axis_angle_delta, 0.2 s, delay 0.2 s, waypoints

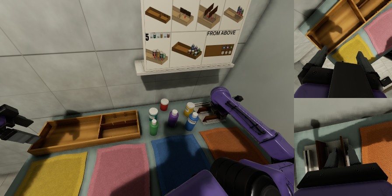R 298 -629 846, -12 -48 -87, -97 25 -1, 32. L 492 274 1013, 11 -24 -97, -90 -43 0, 94. Base. Head -25 42. Camera 126 -35 1357, 67 -31 -67, -42 -91 0

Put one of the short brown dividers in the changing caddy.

right position: 0.0 0.0 -0.5; rotation: 0.66 0.75 -0.04 0.2
left position: 0.0 0.0 0.0; rotation: 0.99 -0.16 0.02 0.3
base: 0.0 0.0 0.0
head: 0.6 0.1
